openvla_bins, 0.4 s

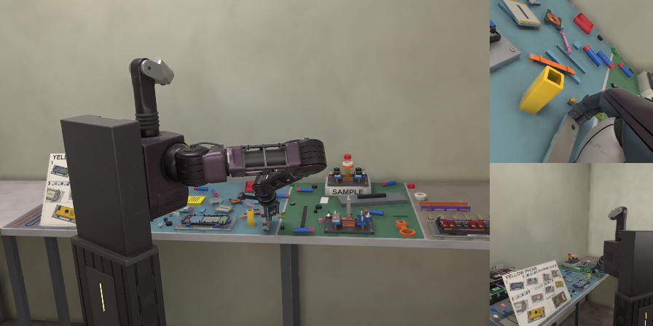R 75 209 1719, 6 96 26, 17 -27 95, 68, tips 12 0 105, 20 80 105, 5 81 106, -8 34 51, -18 33 45. Base. Camera 669, -5 -96 -26

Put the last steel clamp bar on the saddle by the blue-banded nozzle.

167 94 94 128 132 124 167 129 129 128 128 128 128 128 129 128 128 128 126 128 129 127 128 128 128
